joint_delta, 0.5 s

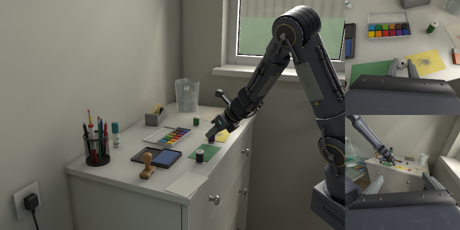R joints 4 -17 -9 140 73 60 43, 322 -99 232, 46 87 -16, 88 -43 20, 110. L joints 13 15 -6 121 68 -21 108, 483 398 39, 59 33 -73, 50 -87 0, 27. Torso joints 541. Camera -562 899 514, 90 -30 -33, -32 -95 -2

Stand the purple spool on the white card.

L467393483491778454247473
